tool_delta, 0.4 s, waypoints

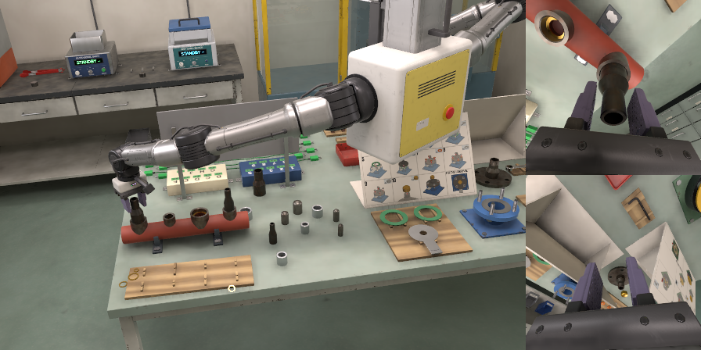R 514 707 1839, 0 100 0, 35 0 94, 34. L -464 886 1398, 0 100 0, -79 0 -61, 43. Base. Camera 1045, -3 50 87, 100 6 0

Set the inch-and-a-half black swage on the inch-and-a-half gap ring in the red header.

R500500500500500500500 L501492444500499502502 B500500500
